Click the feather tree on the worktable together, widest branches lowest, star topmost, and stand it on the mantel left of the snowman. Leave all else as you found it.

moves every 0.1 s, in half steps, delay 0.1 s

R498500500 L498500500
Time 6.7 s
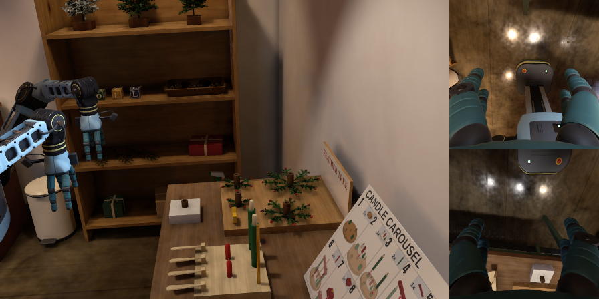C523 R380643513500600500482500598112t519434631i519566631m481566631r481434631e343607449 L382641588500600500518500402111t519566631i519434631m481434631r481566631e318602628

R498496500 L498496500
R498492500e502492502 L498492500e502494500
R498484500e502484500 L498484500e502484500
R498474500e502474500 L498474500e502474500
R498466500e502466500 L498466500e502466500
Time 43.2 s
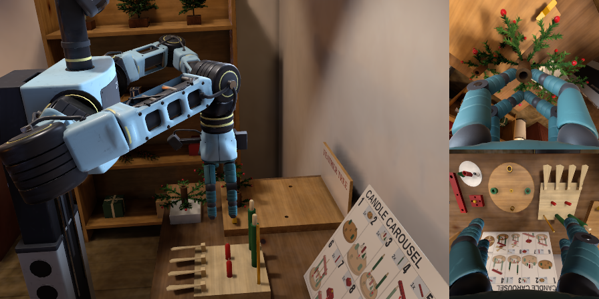C523 R490599426500600500495500600112t519434631i519566631m481566631r481434631e428558380 L484641554500600500432499427015t518515630i519484631m481495627r481506627e447563618

B447499500
B455499500
B467500500
B482500500
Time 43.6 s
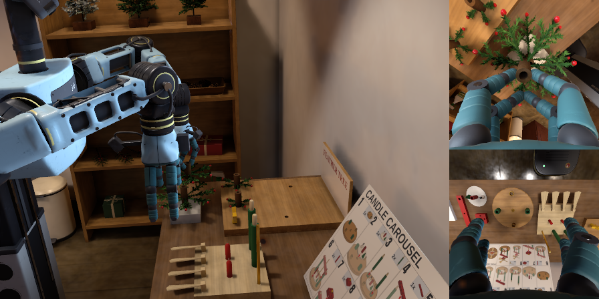C523 R465599425500600500496500600112t519434631i519566631m481566631r481434631e406557379 L459641553500600500432500427015t518515630i519484631m481495627r481506627e424564617

hold
hold
hold
hold
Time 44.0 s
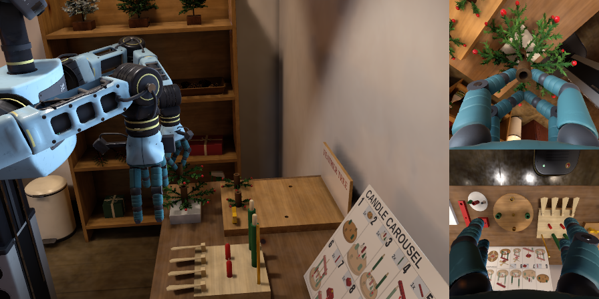C523 R461599424500600500496500600112t519434631i519566631m481566631r481434631e402557378 L455641553500600500432500427015t518515630i519484631m481495627r481506627e420564616

hold
hold
hold
hold
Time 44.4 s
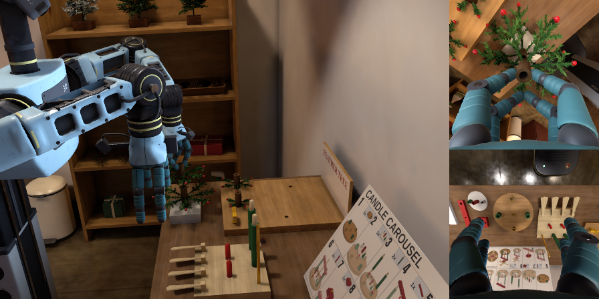C523 R461599424500600500495500600112t519434631i519566631m481566631r481434631e402558378 L455641553500600500432500427015t518515630i519484631m481495627r481506627e420564617

hold
L502500501
L502502501
L504506500
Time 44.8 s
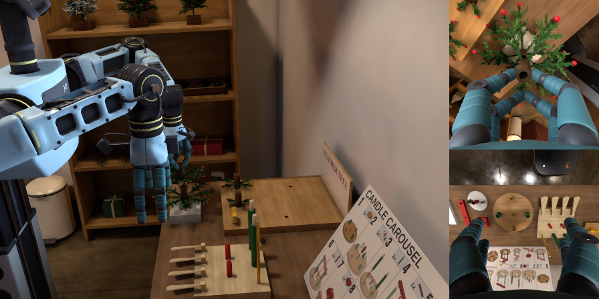C523 R462599424500600500496500600112t519434631i519566631m481566631r481434631e402558378 L456641553500600500432500427015t518515630i519484631m481495627r481506627e420564616

L506508501
L506510501
L504512502t500486495i500526487
L500512500
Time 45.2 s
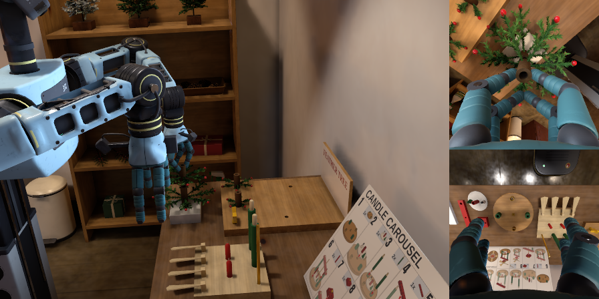C523 R462599424500600500496500600112t519434631i519566631m481566631r481434631e402558378 L457643553500600500432500427015t518515630i519484631m481495627r481506627e421564616

L497512501
L497512501
L497514501
L497514501
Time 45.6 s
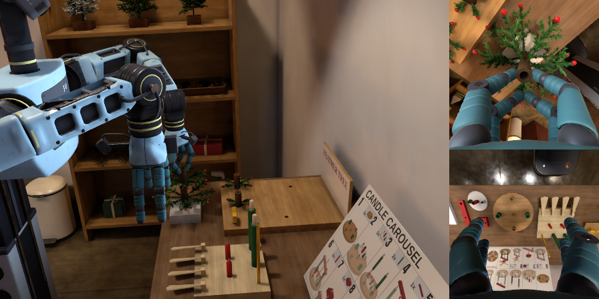C523 R462599424500600500495500600112t519434631i519566631m481566631r481434631e402558378 L457645553500600500432500427015t518516630i519485631m481495627r481506627e421565615

L497514501
L497512501
L495512502
L496512503
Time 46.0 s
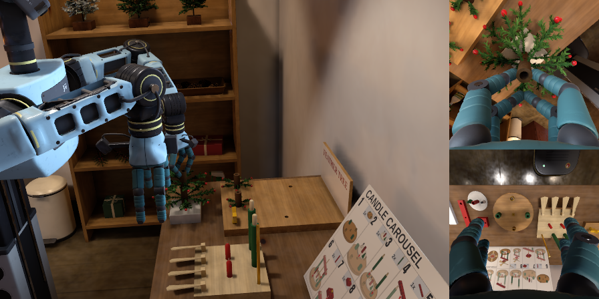C523 R462599424500600500496500600112t519434631i519566631m481566631r481434631e402558378 L457648552500600500432499427015t518516630i519485631m481495627r481506627e422566615

L497514501
L500498500
hold
hold
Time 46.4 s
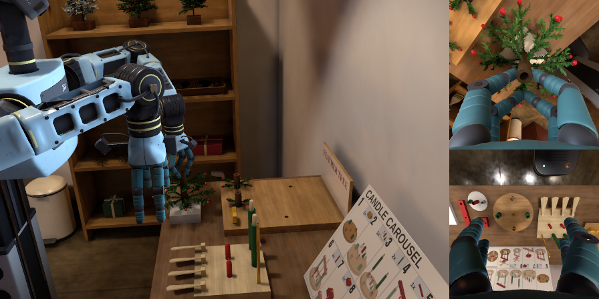C523 R461599424500600500496500600112t519434631i519566631m481566631r481434631e402558378 L457648553500600499432500427014t518516631i519485630m481495627r481506627e422566615

hold
hold
hold
L497502501t501477489i500534479m500522486r500478486
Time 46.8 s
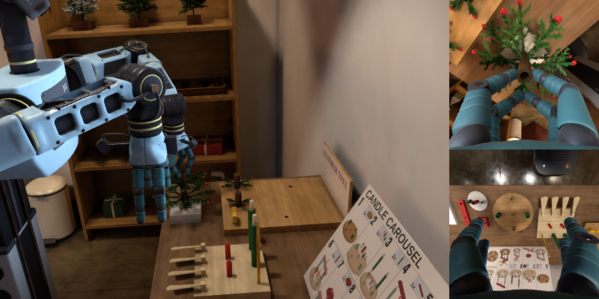C523 R462599424500600500495500600112t519434631i519566631m481566631r481434631e402558378 L457648553500600499432500427015t518516631i519485630m481495627r481506627e422566615

L497508501t501470483i500542468m500531476r500469477
L497514501t500469482i500543466m500531475r500469475
L499518502m500531475
L499520502i500544465m500532474r500469475
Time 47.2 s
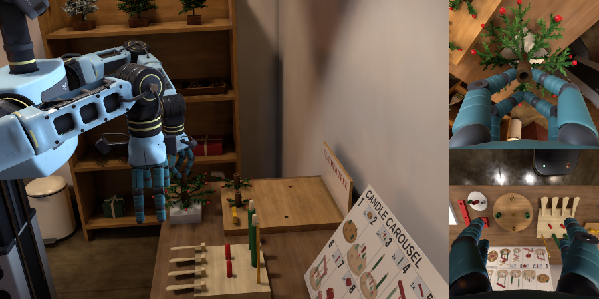C523 R461599424500600500496500600112t519434631i519566631m481566631r481434631e402558378 L457649552500600499432500427013t518515630i519485630m481496627r481505626e422567615

L499520502t500469482i500545463m500533472r500468473
L499522502t501468480i500545464r500467472
L499524502m500533471
L499522502
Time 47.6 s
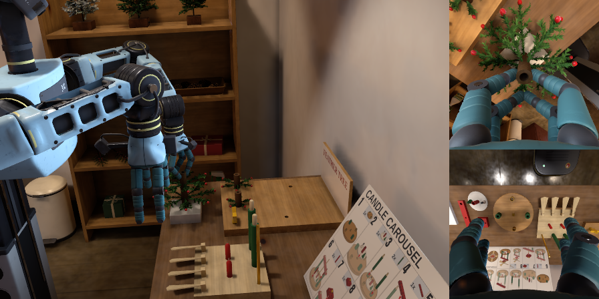C523 R461599424500600500496500600112t519434631i519566631m481566631r481434631e402557378 L457649552501600499432500427013t518515629i519485630m481496626r481505626e422567615

L499522502
L501524503
L501524503
L501524503
L501524503
L501524503
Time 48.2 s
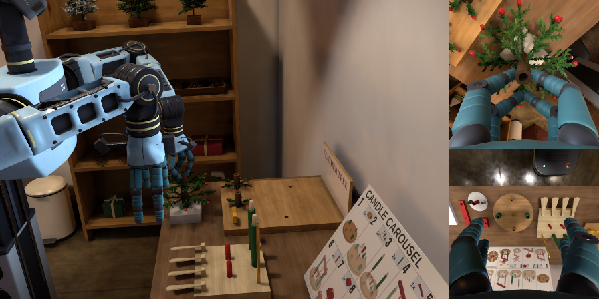C523 R461599424500600500496500600112t519434631i519566631m481566631r481434631e402557378 L457650552502600499432500427013t519514629i519484630m481496626r481505626e422567615

L501526503
hold
hold
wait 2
L502496501t500483493i500528486m500519488r500481488
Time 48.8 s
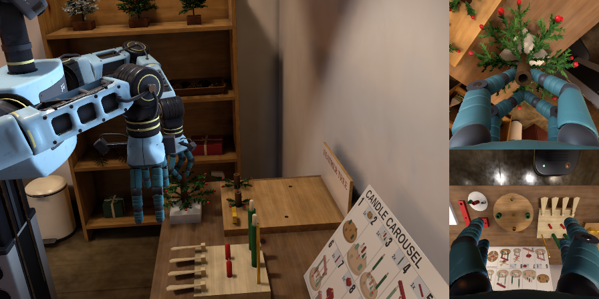C523 R461599424500600500496500600112t519434631i519566631m481566631r481434631e402557378 L457650552502600499432500427013t519514628i519484630m481496626r481505626e422568615

L499492502t499500500i500499500m500501500r500499500
L498494499t500502500i500498500m500498500r500502500
L496496500t500504500i500496500m500496500r500504500
Lt500506500i500495500m500490501r500510501
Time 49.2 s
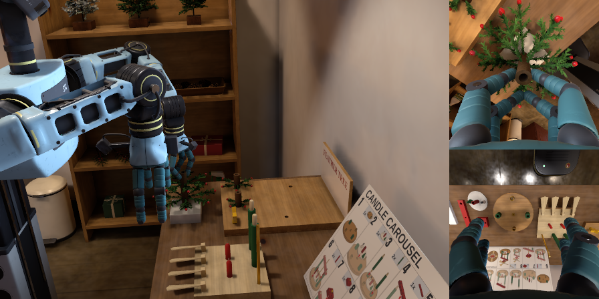C523 R462599424500600500496500600112t519434631i519566631m481566631r481434631e402558378 L457650552500600499432500427017t518516629i519482631m481494627r481507627e422567615

Lt500508501i500494500m500487503r500512503
Lt500505501i500496500m500487503r500512503
Lt500502501i500498500r500509502
Lt500500501m500494501r500506501
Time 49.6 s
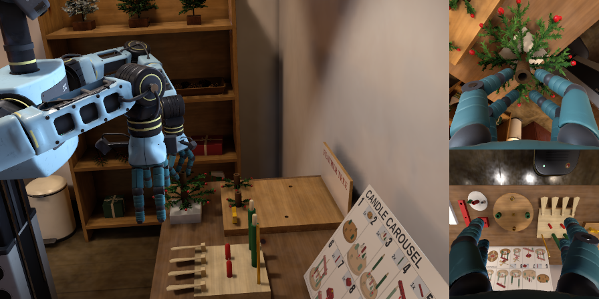C523 R461599424500600500496500600112t519434631i519566631m481566631r481434631e402558378 L457649552500600500432500427030t519523630i519477631m481483629r481517629e422567615

Lr500504501
Lm500498501
hold
hold
L499476502t500501500i500499500m500498500r500502500
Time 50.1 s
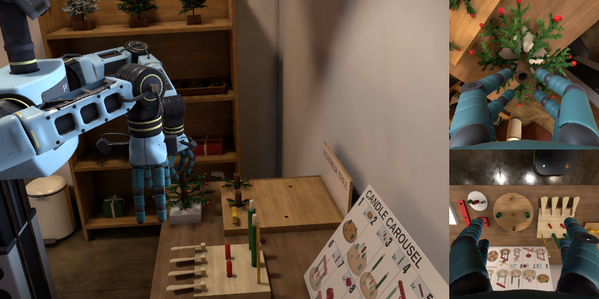C523 R462599424500600500495500600112t519434631i519566631m481566631r481434631e402558378 L457649552500600500432500427030t519523631i519476631m481477631r481523631e422567615

L503452504t500503500i500497500m500497500r500503500
L517436515502498501500
L536438530m500497500
L564460551t500501500
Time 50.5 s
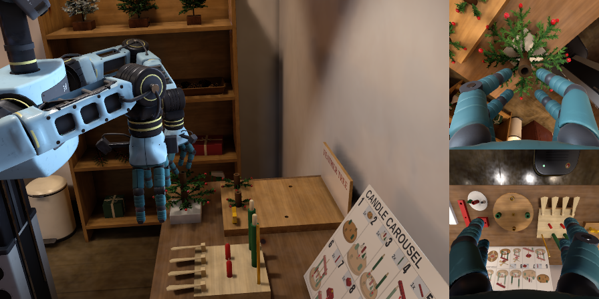C523 R462599424500600500496500600112t519434631i519566631m481566631r481434631e402558378 L458643553500600500432500427034t519525631i519475631m481475631r481525631e420565616

L583486566t500501500i500499500r500501500
L595506577
L600512581501500498500t500501500i500499500m500499500r500501500e514504489
L600514581e523504482
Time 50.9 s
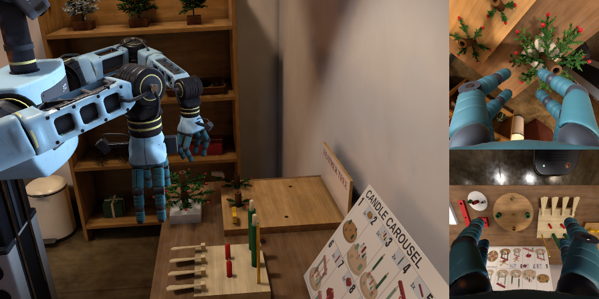C523 R462599424500600500496500600112t519434631i519566631m481566631r481434631e402558378 L471638564499600500433499426037t519527631i519473631m481473631r481526631e420564617

L598516580t500501500i500499500r500501500e531508475
L595528577e536518469
L588544573e542528463
L572564560e543534461
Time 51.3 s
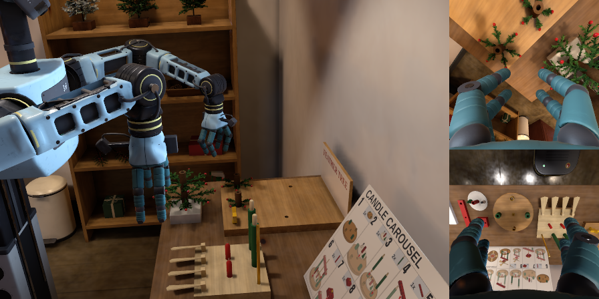C523 R462599424500600500495500600112t519434631i519566631m481566631r481434631e402558378 L489641578499600500433499426039t519528631i519473631m481473631r481527631e425566613

L552578543
L528578524
L511566510
L501540503
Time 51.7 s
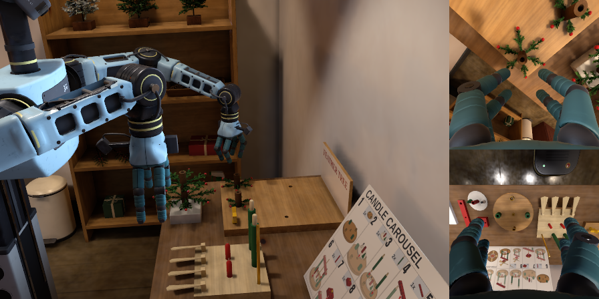C523 R462599424500600500495500600112t519434631i519566631m481566631r481434631e402558378 L500654587499600500433499426039t519528631i519472631m481472631r481527631e431572606

L499518502
hold
hold
hold
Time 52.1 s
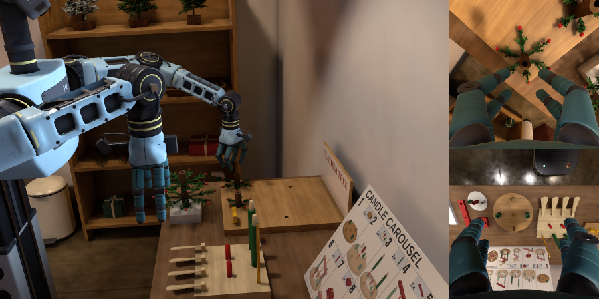C523 R462599424500600500496500600112t519434631i519566631m481566631r481434631e402558378 L501659587500600500433500426039t519528631i519472631m481472631r481527631e432575605

L496516498i500501500m500501500
L496532498t500496499i500507499m500507499r500494499
L496548498498502499500t500496500i500504500m500504500r500497500
L498550499t500496499i500506499m500506499r500494499
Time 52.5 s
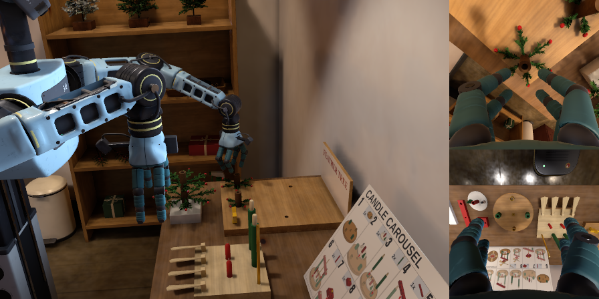C523 R462599424500600500496500600112t519434631i519566631m481566631r481434631e402558378 L501663587500600500433500426035t519526631i519475631m481475631r481526631e432576604

L498544499t500498501i500501501m500501501r500499501
L498532499t500496499i500507498m500508498r500493498
L496520498t500501500i500499500m500500501r500501500
Lt500500501i500499500m500499500r500501500
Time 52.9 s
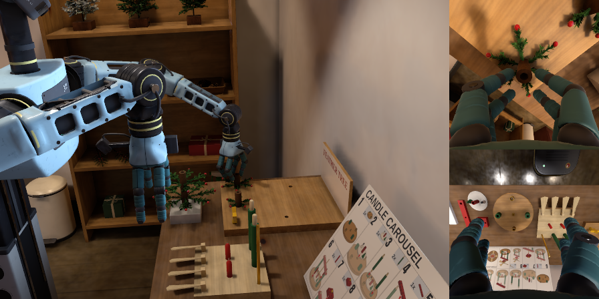C523 R462599424500600500495500600112t519434631i519566631m481566631r481434631e402558378 L501670586500600500432500427026t519522630i519480630m481480630r481521630e434581602

Lt500501501m500496501r500503501
L497498501t500495500i500503501m500504500r500497501
Lt500495500m500504500
Lt500495500
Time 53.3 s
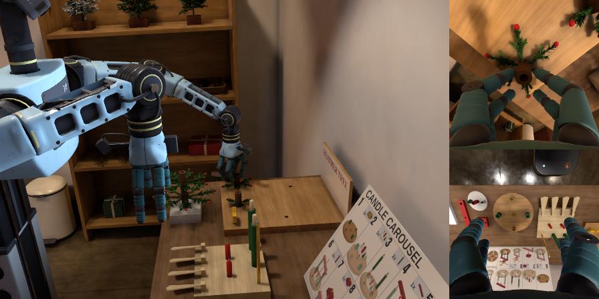C523 R462599424500600500496500600112t519434631i519566631m481566631r481434631e402558378 L501671586500600500432500427026t519521631i519479631m481480631r481522631e434581601

Lt500495500i500505500m500504500r500496500
Lt500496500i500505500m500504500r500495500
Lt500499500i500502500m500501500r500499500
Lt500494497i500510496m500508497r500491497
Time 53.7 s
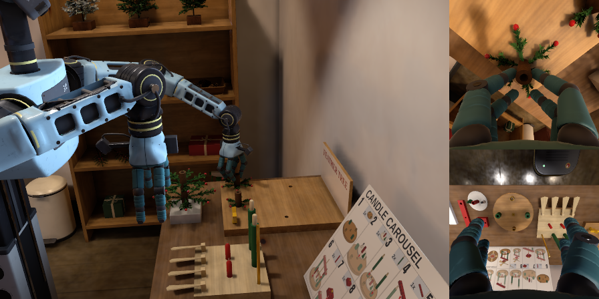C523 R462599424500600500496500600112t519434631i519566631m481566631r481434631e402558378 L501671586500600500432500427018t519517631i519482632m481484631r481517631e434581602

Lt500488495i500519492m500516493r500484493
Lt500484493i500524489m500521490r500479490
Lt500486494i500523489
Lt500484494i500524489m500512494r500488494
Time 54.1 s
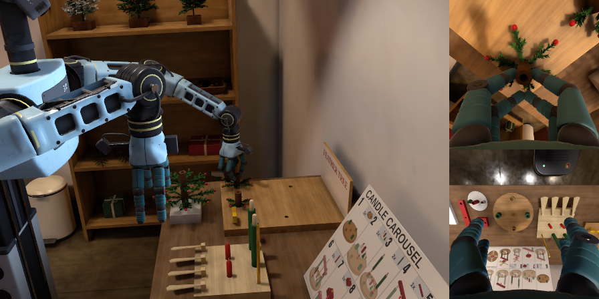C523 R462599424500600500496500600112t519434631i519566631m481566631r481434631e402558378 L501671586500600500432500427015t519515630i519484631m481495627r481506627e434581602

hold
Lt500485494
hold
L497496501
L497482501
L497464501
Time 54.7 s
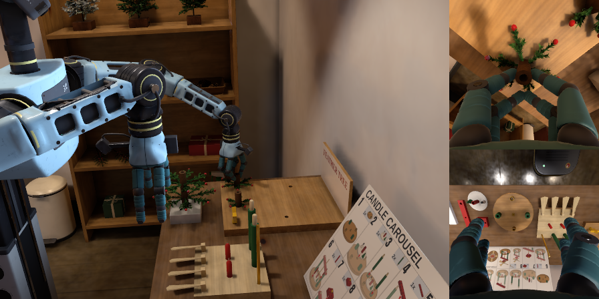C523 R462599424500600500496500600112t519434631i519566631m481566631r481434631e402558378 L501671586500600500432500427015t519515630i519484631m481495627r481506627e434581602

L497440501
L498418499
L496398498
L491388495
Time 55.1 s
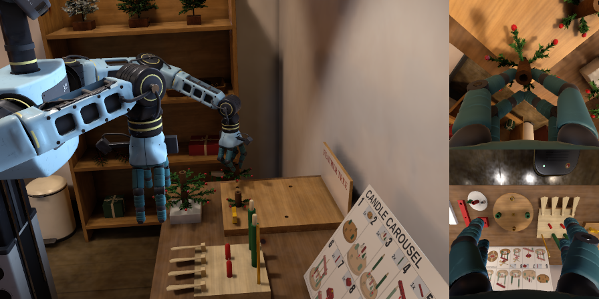C523 R462599424500600500495500600112t519434631i519566631m481566631r481434631e402558378 L501659586501600500432500427015t519515630i519484631m481495627r481506627e432576605

L481384488
L470384480e476446524
L454394467e475448523
L438410454
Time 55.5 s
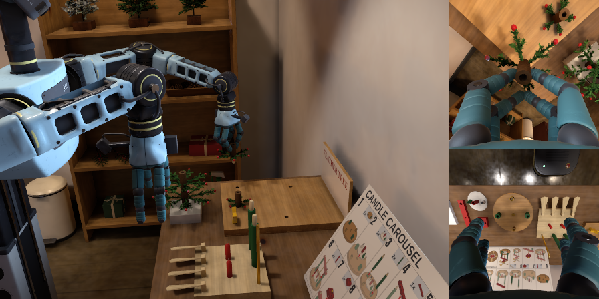C523 R462599424500600500496500600112t519434631i519566631m481566631r481434631e402558378 L498639584501600500432501427015t519515630i519484631m481495627r481506627e428567610

L422434442
L411458433
L404480428
L401494426501498503500
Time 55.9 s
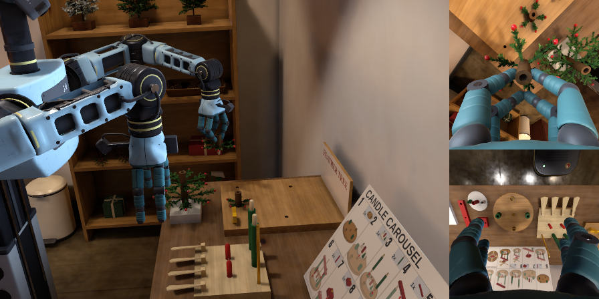C523 R462599424500600500496500600112t519434631i519566631m481566631r481434631e402558378 L484628573501600500432501427015t519515630i519484631m481495627r481506627e421561615

L402500424
L402504424
L410506431i500525488
L422508442e504494497
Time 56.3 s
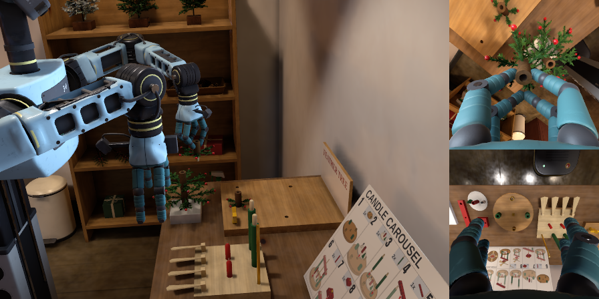C523 R462599424500600500496500600112t519434631i519566631m481566631r481434631e402558378 L467628560501600501432502426015t519515630i519484631m481495627r481506627e418560617

L441514458
L462520473
L480516487
hold
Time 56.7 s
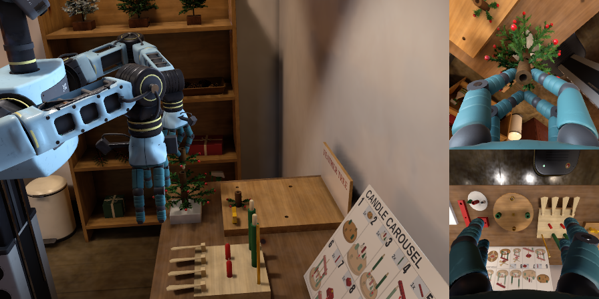C523 R462599424500600500495500600112t519434631i519566631m481566631r481434631e402557378 L458630553501600501433501426015t519515630i519484631m481495627r481506627e419560617

hold
hold
L497500501
L497504501498500499500
L497510501
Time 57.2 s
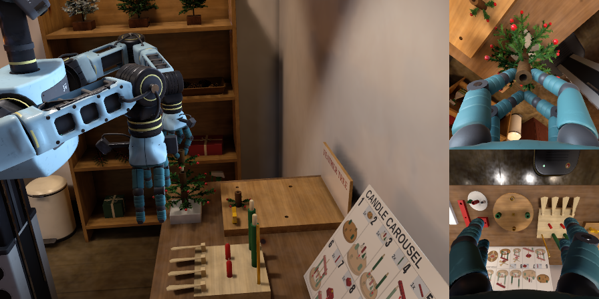C523 R462599424500600500495500600112t519434631i519566631m481566631r481434631e402558378 L457631552500600500433500426015t519515630i519484631m481495627r481506627e419560617

L496512503497502501500
L496512503
L497512501
L497512501
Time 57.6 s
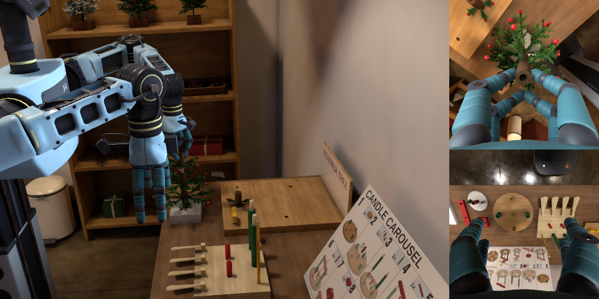C523 R462599424500600500496500600112t519434631i519566631m481566631r481434631e402558378 L457633552500600499432499427015t519515630i519484631m481495627r481506627e419561617

L498514499
L498514499
L497512501
L497512501
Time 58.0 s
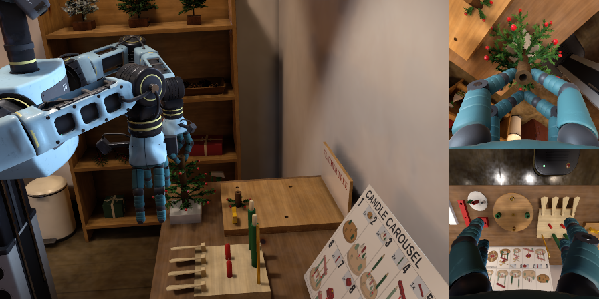C523 R462599424500600500496500600112t519434631i519566631m481566631r481434631e402558378 L457636552500600499432499427015t519515630i519484631m481495627r481506627e419562617

L497512501
L497512501
L497498501
hold
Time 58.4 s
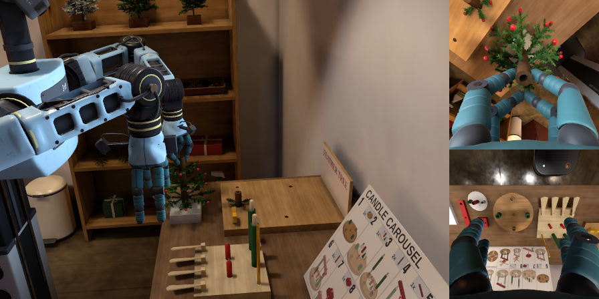C523 R461599424500600500496500600112t519434631i519566631m481566631r481434631e402557378 L457637552500600499432500427014t519515630i519484631m481495627r481506627e419563617

hold
hold
hold
hold
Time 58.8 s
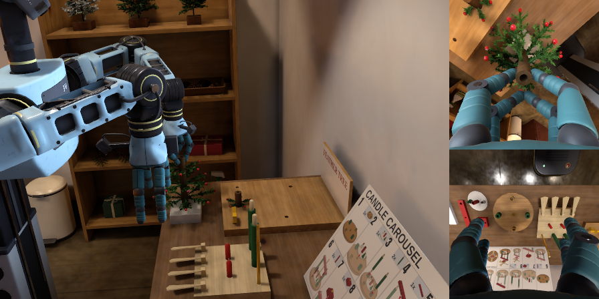C523 R462599424500600500495500600112t519434631i519566631m481566631r481434631e402558378 L457636552500600499432499427015t519515630i519484631m481495627r481506627e419563617

L499502502t500478490i500534480m500521487r500479487
L499508502t500471483i500544467m500531476r500469476
L499514502t500470483i500544466m500531475r500469475
L497518501
L497520501r500469475
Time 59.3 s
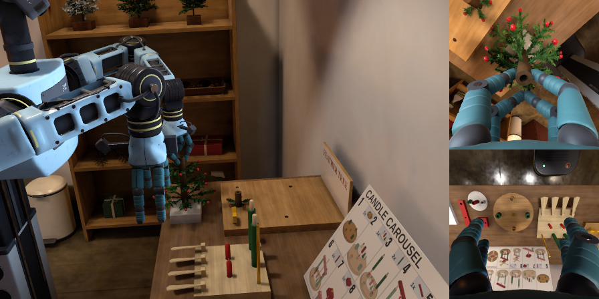C523 R461599424500600500496500600112t519434631i519566631m481566631r481434631e402557378 L457637552500600499432500427013t518515630i519485630m481496626r481505627e419563617

L499522502
L499522502t500469481i500544466m500531474r500468474
L499522502i500545466m500532473r500467473
L498524504t500468480i500545465m500533472r500467472
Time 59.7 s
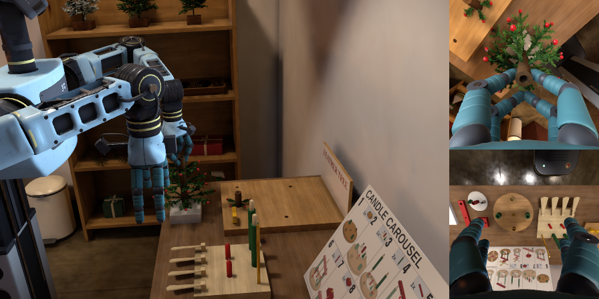C523 R461599424500600500496500600112t519434631i519566631m481566631r481434631e402557378 L457637552501600498432500427013t518514630i519485630m481496626r481505627e419563617

L498524504i500546464
L498524504
hold
L498526504
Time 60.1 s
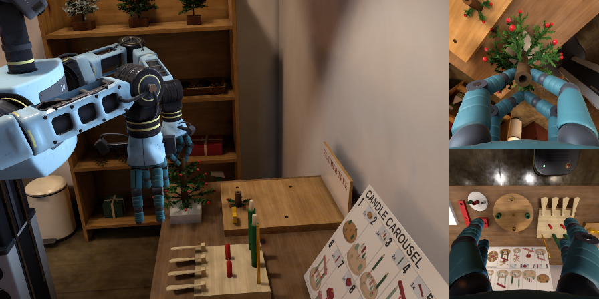C523 R461599424500600500495500600112t519434631i519566631m481566631r481434631e402557378 L457638552502600498432500427013t518514629i519484630m481496626r481505627e419563617

hold
hold
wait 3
L501496503503500504500t500482491i500530484m500521486r500479486
L499492502t500498499i500503499m500502499r500498499
